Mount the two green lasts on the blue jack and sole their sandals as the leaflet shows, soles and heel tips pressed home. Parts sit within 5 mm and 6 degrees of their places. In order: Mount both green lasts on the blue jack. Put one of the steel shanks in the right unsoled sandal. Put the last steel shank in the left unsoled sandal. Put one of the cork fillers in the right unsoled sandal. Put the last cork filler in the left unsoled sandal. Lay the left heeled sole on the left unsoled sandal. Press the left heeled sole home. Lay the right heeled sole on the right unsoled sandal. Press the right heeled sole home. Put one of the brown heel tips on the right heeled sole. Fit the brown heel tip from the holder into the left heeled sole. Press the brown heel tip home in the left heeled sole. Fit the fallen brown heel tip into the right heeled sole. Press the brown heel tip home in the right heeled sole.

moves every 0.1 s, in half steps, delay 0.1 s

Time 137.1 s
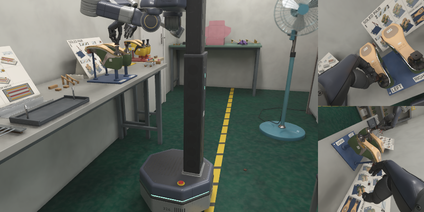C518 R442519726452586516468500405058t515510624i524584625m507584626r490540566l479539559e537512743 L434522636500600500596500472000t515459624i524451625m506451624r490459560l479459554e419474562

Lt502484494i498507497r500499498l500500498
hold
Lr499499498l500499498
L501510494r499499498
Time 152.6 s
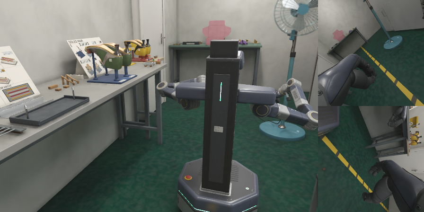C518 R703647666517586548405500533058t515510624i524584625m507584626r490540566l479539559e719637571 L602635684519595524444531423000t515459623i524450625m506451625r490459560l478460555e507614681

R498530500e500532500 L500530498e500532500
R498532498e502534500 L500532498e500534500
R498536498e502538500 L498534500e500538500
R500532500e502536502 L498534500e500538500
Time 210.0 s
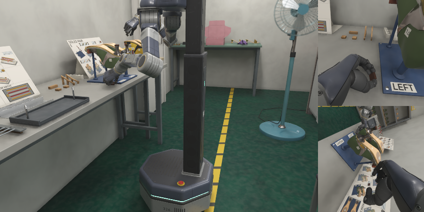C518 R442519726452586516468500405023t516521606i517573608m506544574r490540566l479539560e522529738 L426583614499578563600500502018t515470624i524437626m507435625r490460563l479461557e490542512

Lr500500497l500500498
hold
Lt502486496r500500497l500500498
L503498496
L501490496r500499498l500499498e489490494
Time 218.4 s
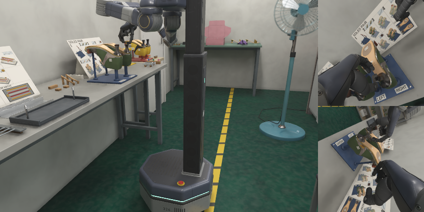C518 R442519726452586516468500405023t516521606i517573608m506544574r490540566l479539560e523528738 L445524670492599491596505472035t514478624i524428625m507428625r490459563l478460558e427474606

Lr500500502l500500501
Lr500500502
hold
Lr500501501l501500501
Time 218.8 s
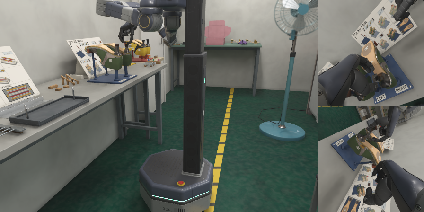C518 R442519726452586516468500405023t516521606i517573608m506544574r490540566l479539560e523528738 L445524670492599491596505472035t514478624i524428625m507428625r490459565l478460559e427474606

Lr500501501
Ll501501501
hold
hold
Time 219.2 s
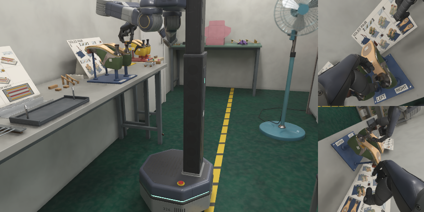C518 R442519726452586516468500405023t516521606i517573608m506544574r490540566l479539560e523528738 L445524670492599491596505472035t514478624i524428625m507428625r490460566l479461560e427474606

hold
hold
hold
hold
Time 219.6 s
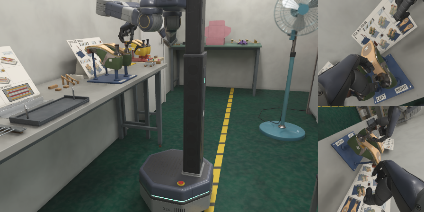C518 R442519726452586516468500405023t516521606i517573608m506544574r490540566l479539560e523528738 L445524670492599491596505472035t514478624i524428625m507428625r490460566l479461560e427474606

hold
hold
hold
hold
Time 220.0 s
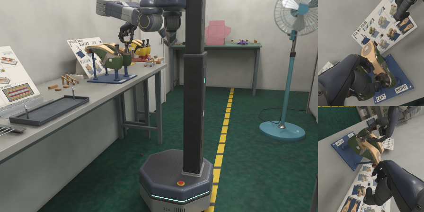C518 R442519726452586516468500405023t516521606i517573608m506544574r490540566l479539560e523528738 L445524670492599491596505472035t514478624i524428625m507428625r490460566l479461560e427474606

hold
hold
hold
hold
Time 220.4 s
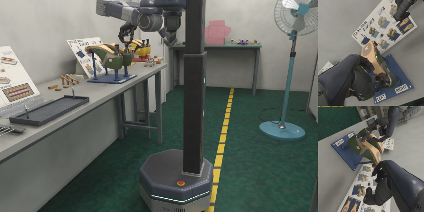C518 R442519726452586516468500405023t516521606i517573608m506544574r490540566l479539560e523528738 L445524670492599491596505472035t514478624i524428625m507428625r490460566l479461560e427474606

L501478496
L500456490500500498500e502474486
L494442475505500497500
L487434457511500498500
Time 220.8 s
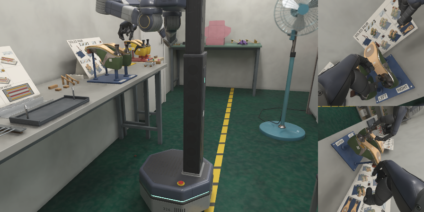C518 R442519726452586516468500405023t516521606i517573608m506544574r490540566l479539560e523528738 L445518669493599492596504472035t514478624i524428625m507428625r490460566l479461560e427471604

L481434438515500497500
L477440425519498495500e469504411
L473456414521498494500e469516393
L472476408521500494500e476520374
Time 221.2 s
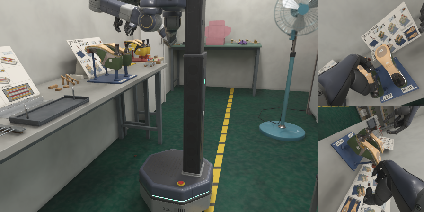C518 R442519726452586516468500405023t516521606i517573608m506544574r490540566l479539560e523528738 L441505656496600504596505474035t514478624i524428625m507428625r490460566l479461560e422468589

L472502406521500494500e489524358
L472528408521500494500e501540346
L473552414522498492500e511572352
L476568420522498492500e523604362
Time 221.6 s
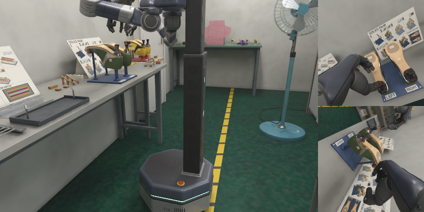C518 R442519726452586516468500405023t516521606i517573608m506544574r490540566l479539560e523528738 L434508637501598521597505474035t514478624i524428625m507428625r490460566l479461560e419474558

Re498500500 L479578427521498494500e545626366
L481586434521500494500e572640369
L484592440523500494500e610646378
L486596445523498494500e646644390
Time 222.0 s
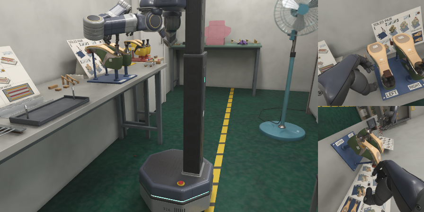C518 R442519726452587516468500405023t516521606i517573608m506544574r490540566l479539560e523529738 L429525622506593537597503475035t514478624i524428625m507428625r490460566l479461560e429500528

L487596447521498494500e676632414
L487596451521498494500e693606441
L488598455523498494500e691570465
L487598457521498496500e652514470
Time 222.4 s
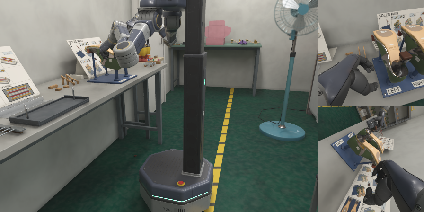C518 R442519725452586516468500405023t516521606i517573608m506544574r490540566l479539560e523528738 L426546612510584553597503477035t514478624i524428625m507428625r490460566l479461560e465528509

L489594461517498497500e586456465
L490586464511498496500e529430465
L494552475e502450480
L500516490502500500500e499482494
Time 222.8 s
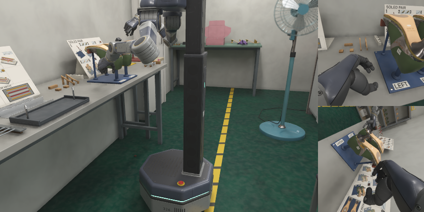C518 R442519726452586516468500405023t516521606i517573608m506544574r490540566l479539560e523528738 L424565605512578561598502478035t514478624i524428625m507428625r490460566l479461560e487524502

hold
hold
hold
hold
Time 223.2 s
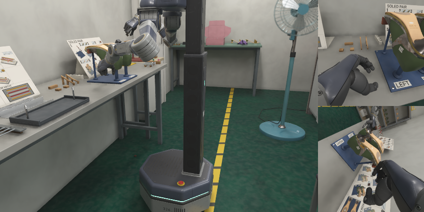C518 R442519726452586516468500405023t516521606i517573608m506544574r490540566l479539560e523528738 L424566605512578562597503478035t514478624i524428625m507428625r490460566l479461560e487521501

L500498500
L500498502
L502498502
hold
hold
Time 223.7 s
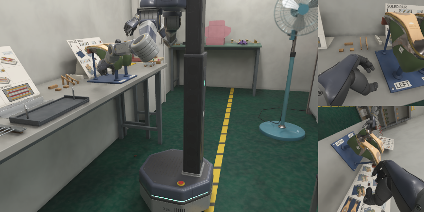C518 R442519726452586516468500405023t516521606i517573608m506544574r490540566l479539560e523528738 L424566605512578562597503478035t514478624i524428625m507428625r490460566l479461560e486522501

hold
R526502513494516497500 L502478498
R550506527487530494500 L502458498
R559508531485534493500e557516488 L504450499
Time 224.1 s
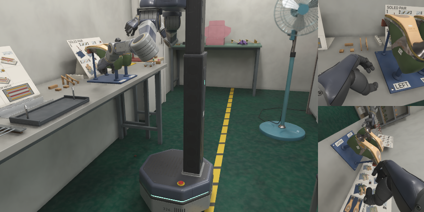C518 R445520728455588517461498408023t516521606i517573608m506544574r490540566l479539560e524529738 L424563605512578562597503478035t514478624i524428625m507428625r490460566l479461560e486521501

R559508531485534493500e569502490 L504450501
R559508533483534493500e565502487 L506450499
R557508533483534493500e552510483 L509452496
R555508532485534493500e544514480 L511454494
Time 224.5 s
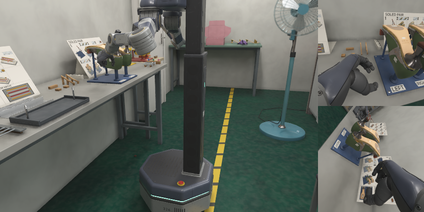C518 R458522735464592516438490422023t516521606i517573608m506544574r490540566l479539560e538532735 L425552605512578562597503478035t514478624i524428625m507428625r490460566l479461560e484515499

R557508533485532493500 L511454494
R559508531485532493500 L513452494
R559508533485534493500 L515452495
R557508533485534493500 L517454495
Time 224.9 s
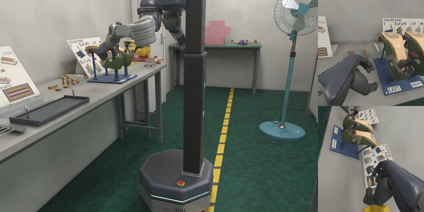C518 R471524742472595513420485442023t516521606i517573608m506544574r490540566l479539560e547535730 L427542604512578562597503478035t514478624i524428625m507428625r490460566l479461560e485507497

R557508533485534493500 L517454495
R557508533485534493500 L517454495e514462499
R557508533483534493500 L518454493e523464496
R559508533483534493500 L518454493
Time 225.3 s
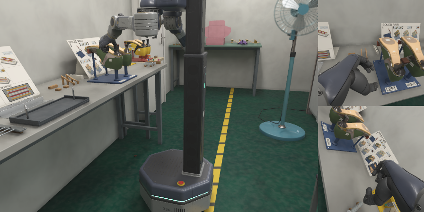C518 R483526749480598508407484466023t516521606i517573608m506544574r490540566l479539560e554537725 L431532603512578562597503478035t514478624i524428625m507428625r490460566l479461560e488499496

R559508533485534491500 L518454493e520496500
R557508533485532491500 L517454495e506526501
R557508533485532493500 L517454495e500536500
R557508533485534493500 L518454493e498524502
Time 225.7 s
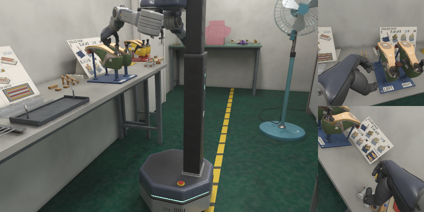C518 R496528757487599500401487493023t516521606i517573608m506544574r490540566l479539560e560537722 L434521601512578562598503478035t514478624i524428625m507428625r490460566l479461560e492498496

R557510533485534493500e508502491 L518454493e496512501
R559512533485534493500e495510495 L516454493e490510500
R557518531485534493500e491512494 L515456495e482512501
R556526526485534491500e491516492 L517456495e473512501
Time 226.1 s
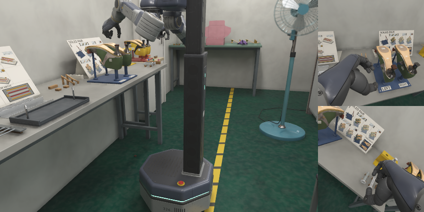C518 R509531764490599491402492520023t516521606i517573608m506544574r490540566l479539560e562538719 L438511600512578562598503478035t514478624i524428625m507428625r490460566l479461560e491501496

R555536522485532491500e488522488 L516456493e471508501
R554548518485532493500e483530483 L509472494e482506501
R554556514485534493500e482534478
R555562512485534493500e482534478 L502500500
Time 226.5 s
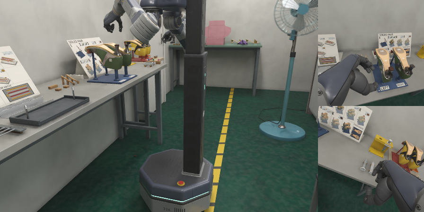C518 R521540768491598481410500544023t516521606i517573608m506544574r490540566l479539560e559543717 L440504599512578562598503478035t514478624i524428625m507428625r490460566l479461560e487503497

R555564512485534491500e482530478
R555564510485532491500e481526480
R555564510485532491500e483522481
R555566510485534493500e487520483 L500500498
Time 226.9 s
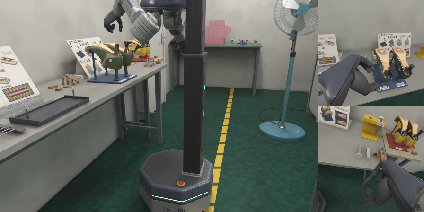C518 R533554770490595472425512565023t516521606i517573608m506544574r490540566l479539560e555550712 L440504599512578562597503478035t514478624i524428625m507428625r490460566l479461560e486503497

R555566512485534493500e488516486
R555564512485534491500e488512490
R557564510485534491500e480510498
R557566510485534493500e473510505
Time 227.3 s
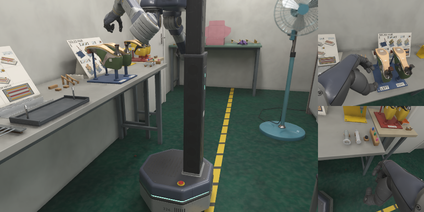C518 R545569773487592463445524580023t516521606i517573608m506544574r490540566l479539560e552553709 L440504599512578562597503478035t514478624i524428625m507428625r490460566l479461560e486503497

R555566512485532493500e470506511
R555564512485532491500e473502515
R551560509485530491500e477498516
R531536506493520495500e486498512
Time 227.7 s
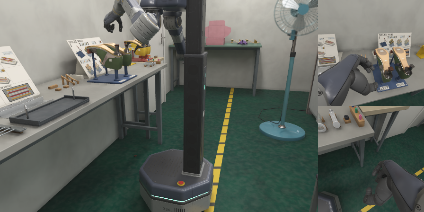C518 R557583775481588456467537587023t516521606i517573608m506544574r490540566l479539560e546554711 L440504599512578562597503478035t514478624i524428625m507428625r490460566l479461560e486503497

hold
R500498500500500498500
hold
hold
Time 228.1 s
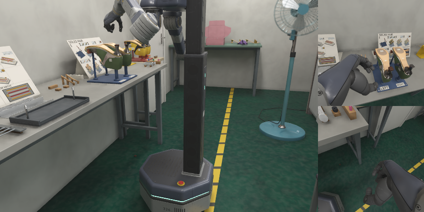C518 R559586775480587455473539588023t516521606i517573608m506544574r490540566l479539560e544554712 L440504599512578562597503478035t514478624i524428625m507428625r490460566l479461560e486503497

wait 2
L500500498
R500498502
hold
L500500498
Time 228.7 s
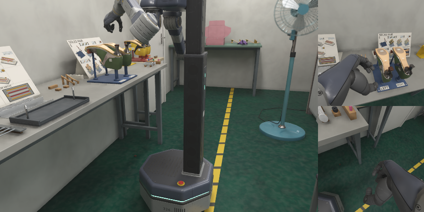C518 R559586776480587455473539588023t516521606i517573608m506544574r490540566l479539560e545554713 L440504599512578562597503478035t514478624i524428625m507428625r490460566l479461560e486503497

hold
hold
R493508482508494501500t500501500e483518483 L493520462493492505500e513558508
R484516465516488503500e465532467 L483540426486484510500e524616525
R482520456518486503500e460534460 L478548411483482513500e525636541
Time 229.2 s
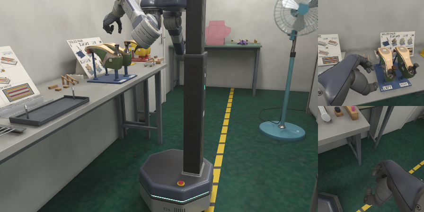C518 R558588774481589458470536588022t516521606i517573608m506544574r490540566l479539560e543555711 L439507594507580560598505482035t515478624i524428625m507428625r490460566l479461560e487508497

R483518456518486501500e465530459 L478548409481482513500e516634558
R483520458518484501500e469528456 L478548411481480513500e505632574
R483520460518484503500 L477548415481480513500e498622587
R483520460516486503500 L477550415479480513500e499606595
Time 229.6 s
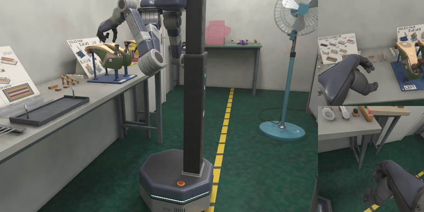C518 R554592765484594469459522589022t516521606i517573608m506544574r490540566l479539560e535562702 L433518575491586550599513494035t515478624i524428625m507428625r490460566l479461560e491538510

R483520460516486503500 L477550413479480513500e500590600
R483520460518484503500e471516456 L479548413479482513500e500576604
R483520458518484503500e471514456 L479548413479482513500e495562605
R483520458518486503500 L481548411480480511500e490552602
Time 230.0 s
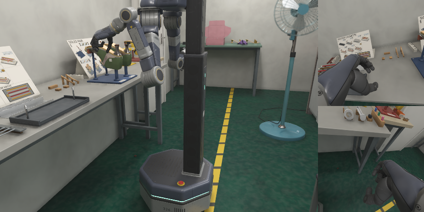C518 R550596757485597480449510585022t516521606i517573608m506544574r490540566l479539560e530567692 L428529556477591535597522506035t515478624i524428625m507428625r490460566l479461560e492559532

R483522458518486503500 L485548412482480511500e487540597
R483520460518486503500 L494542411481480513500e488528587
R483520460516486503500 L504538409479480513500e491520574
R485520461516486503500 L515532407479480513500e491512559
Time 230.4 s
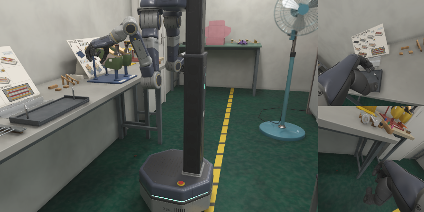C518 R546601748485598491440498580022t516521606i517573608m506544574r490540566l479539560e525569680 L425538536465592519593532516035t515478624i524428625m507428625r490460566l479461560e489568553

R485522459518484503500 L525526407481482513500e492506545
R485520459518484503500 L531524406482482511500e492504533
R485520459518486503500 L533522406482480511500e492502523
R485522461518486503500 L535522407483480513500e495502515
